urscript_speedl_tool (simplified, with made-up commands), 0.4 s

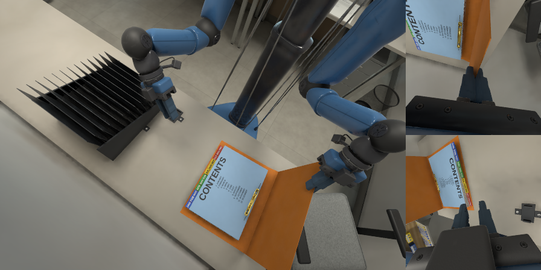R -48 539 288, 37 80 -47, -70 58 43, 22. L 387 520 61, -31 87 -39, 86 8 -50, 4. Base. Camera 760, 10 92 37, 99 -11 0

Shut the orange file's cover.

right: speedl(in_tool([0.000, 0.000, 0.000, 0.00, 0.00, 0.00]), a=5)
right: rq_move(196)
left: speedl(in_tool([-0.005, -0.180, -0.011, -0.61, 0.00, 0.35]), a=5)
left: rq_move(254)
set_base([0.000, 0.000, 0.000])
